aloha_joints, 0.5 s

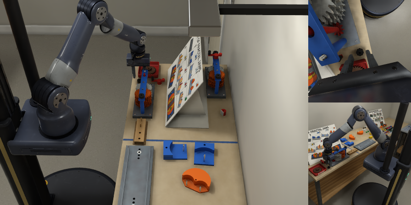R joints -52 52 78 0 50 -37, 371 401 844, 0 0 -100, -100 2 0, 40. Torso joints 505. Base. Camera 527 -1120 2022, -4 75 -67, 100 4 -2
[-0.910, 0.906, 1.366, 0.000, 0.865, -0.643, 0.36, 0.505, 0.000, 0.000, 0.000]

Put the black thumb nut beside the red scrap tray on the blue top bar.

[-0.910, 0.948, 1.365, 0.000, 0.825, -0.643, 0.29, 0.505, 0.000, 0.000, 0.000]
